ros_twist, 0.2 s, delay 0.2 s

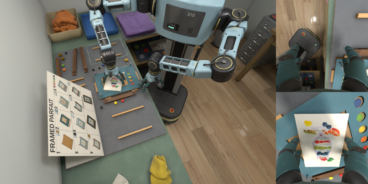R 392 -307 816, 0 0 -100, -33 94 0, 112, tips 19 -66 130, 19 66 131, -19 66 131, -19 -67 131. L 346 -53 842, 0 -1 -100, 70 -71 0, 112, tips 19 66 131, 19 -66 131, -19 -66 131, -19 66 131. Base. Camera 888 107 1636, -49 -23 -84, -42 91 -1

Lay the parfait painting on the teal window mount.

right_twist: {linear: {x: -0.001, y: 0.000, z: 0.036}, angular: {x: 0.00, y: 0.00, z: 0.00}}
right_gripper: {position: 0.112}
right_thumb: {thumb_x: 0.000, thumb_y: -0.055, thumb_z: -0.040}
right_index: {index_x: 0.000, index_y: 0.054, index_z: -0.034}
right_middle: {middle_x: 0.000, middle_y: 0.054, middle_z: -0.034}
right_ring: {ring_x: 0.000, ring_y: -0.059, ring_z: -0.034}
left_twist: {linear: {x: -0.001, y: 0.005, z: 0.067}, angular: {x: 0.00, y: 0.00, z: 0.00}}
left_gripper: {position: 0.112}
left_thumb: {thumb_x: 0.000, thumb_y: 0.000, thumb_z: 0.000}
left_index: {index_x: 0.000, index_y: 0.000, index_z: 0.000}
left_middle: {middle_x: 0.000, middle_y: 0.000, middle_z: 0.000}
left_ring: {ring_x: 0.000, ring_y: 0.000, ring_z: 0.000}
cmd_vel: {linear: {x: 0.000, y: 0.000}, angular: {z: 0.00}}
